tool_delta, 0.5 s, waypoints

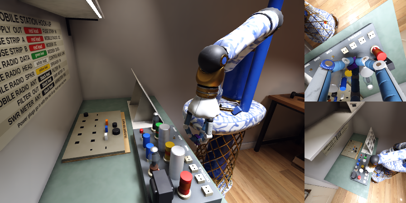R 159 306 406, -2 100 -6, -73 -5 -68, 6, tips 0 -13 145, 7 4 144, -10 6 145. Base. Camera 497, 1 40 92, 100 -3 0

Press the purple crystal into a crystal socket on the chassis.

R501495555500500500499t499518490i486493491m519481483 B500500500
